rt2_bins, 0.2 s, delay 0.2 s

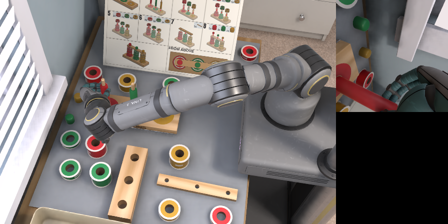R 581 29 890, -26 -81 -52, 95 -31 0, 15, tips 11 24 104, 20 50 104, 7 52 105. Base. Camera 296 720 1848, 8 -56 -83, -99 -16 2

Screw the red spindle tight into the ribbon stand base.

0 128 128 128 128 128 128 198 129 126 128 128 131 128 128 130 128 128 128 128
